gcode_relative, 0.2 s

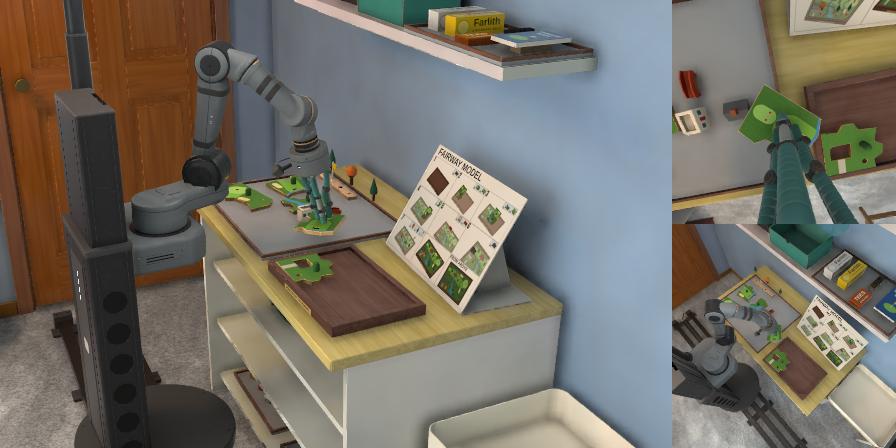R 463 -111 97, 22 0 -97, 49 -87 11, 17. Base. Camera -490 -1992 975, 43 81 -39, 89 -47 0

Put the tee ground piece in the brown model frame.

G91 G1 X2.6 Y-39.8 Z0.0 A0.3 B0.3 C12.6 S11.7
